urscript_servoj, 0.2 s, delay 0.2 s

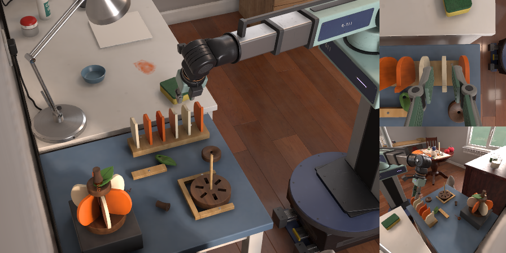R joints -14 96 99 110 -26 -101 -81, 698 56 151, 1 -45 -89, -100 -2 0, 26. Torso joints 615. Base. Camera 1128 1289 1217, -25 -70 -67, -94 34 -1
servoj([-0.2392, 1.6752, 0.099, 0.110, -0.4609, -1.7616, -1.4215])
rq_move(187)
set_torso([0.615])
set_base([0.000, 0.000, 0.0000])

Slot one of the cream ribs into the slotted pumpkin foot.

servoj([-0.2403, 1.6646, 0.099, 0.109, -0.4660, -1.7612, -1.4019])
